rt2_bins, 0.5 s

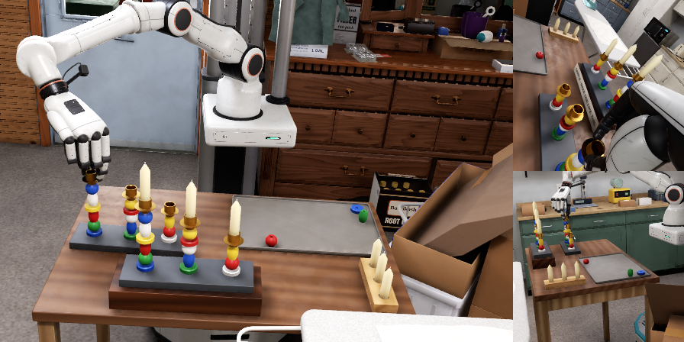R 625 -407 200, 0 6 -100, 71 70 4, 13, tips 20 43 176, 22 90 178, 10 64 99, -14 59 88, -31 58 80. Camera 1935 -220 874, -88 14 -45, 12 99 8

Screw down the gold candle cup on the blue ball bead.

0 128 128 128 128 128 128 255 113 137 128 142 119 128 128 128 128 128 128 128 128 128 128
